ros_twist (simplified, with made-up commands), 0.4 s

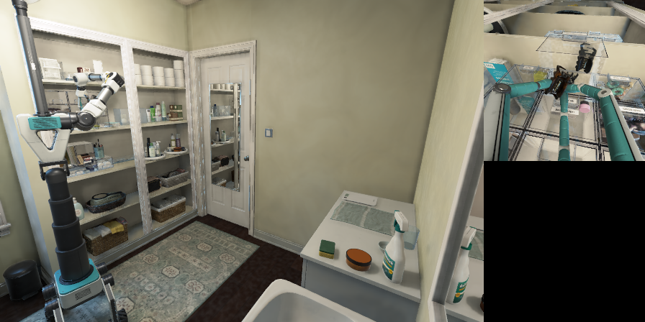R 610 -320 616, 48 -6 -88, 26 96 8, 17, tips 0 -32 199, 6 2 200, -5 3 199. Base. Camera -1749 108 703, 69 -67 -26, -70 -72 0

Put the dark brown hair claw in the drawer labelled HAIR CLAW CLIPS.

twist: {linear: {x: 0.024, y: 0.002, z: -0.133}, angular: {x: 0.00, y: 0.03, z: 0.01}}
gripper: {position: 0.002}
thumb: {thumb_x: 0.000, thumb_y: 0.000, thumb_z: 0.000}
index: {index_x: 0.000, index_y: 0.000, index_z: 0.000}
middle: {middle_x: 0.000, middle_y: 0.000, middle_z: 0.000}
cmd_vel: {linear: {x: 0.000, y: 0.000}, angular: {z: 0.000}}
